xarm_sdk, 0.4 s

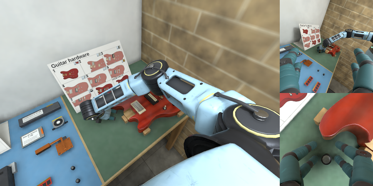R 534 -148 25, 30 -38 -88, -79 -61 0, 37, tips 18 -27 131, 19 26 131, -19 26 131, -19 -27 131. L 352 364 359, 36 -92 -14, -85 -38 37, 112, tips 19 66 131, 19 -66 131, -19 -66 131, -19 66 131. Base. Head -38 49. Camera 115 -46 659, 52 -40 -75, -61 -79 0
right.set_servo_cartesian([534.1, -148.4, 25.1, -179.9, -28.8, -52.5])
right.set_gripper_position(281)
right.move_thumb(18.5, -26.8, 131.3)
right.move_index(18.6, 26.4, 131.2)
right.move_middle(-18.6, 26.2, 131.3)
right.move_ring(-18.6, -26.5, 131.0)
left.set_servo_cartesian([352.2, 363.8, 359.0, 110.5, -66.6, 2.1])
left.set_gripper_position(850)
left.move_thumb(18.6, 66.1, 131.0)
left.move_index(18.6, -66.1, 131.0)
left.move_middle(-18.6, -66.1, 131.0)
left.move_ring(-18.6, 66.1, 131.0)
base.move(0.0, 0.0, 0.0)
head.move(-37.6, 48.9)

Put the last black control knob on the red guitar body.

right.set_servo_cartesian([534.2, -148.5, 25.2, -179.9, -28.8, -52.5])
right.set_gripper_position(199)
right.move_thumb(18.5, -21.8, 131.2)
right.move_index(18.6, 21.4, 131.2)
right.move_middle(-18.6, 21.2, 131.3)
right.move_ring(-18.6, -20.2, 131.0)
left.set_servo_cartesian([352.1, 363.7, 359.0, 110.5, -66.7, 2.1])
base.move(-0.1, 0.0, 0.0)
